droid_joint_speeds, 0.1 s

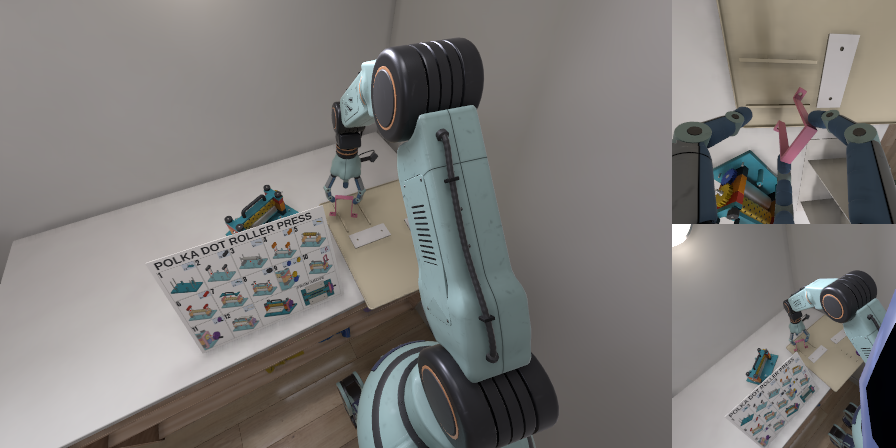R joints 11 39 86 5 54 -162, 524 -88 120, -10 6 -99, -85 52 12, 69, tips 0 -49 147, 34 20 148, -34 20 147. Torso joints 290. Base. Head -26 54. Camera 37 178 732, 52 -25 -81, -44 -90 0

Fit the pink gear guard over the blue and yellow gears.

[-0.20, -0.07, -0.55, 0.00, 0.49, 0.73, 0.62, 0.000, 0.000, 0.000, 0.000, 0.000, 0.000, 0.000, 0.000, 0.000, 0.000, 0.000, 0.000, 0.00, 0.00, 0.00]
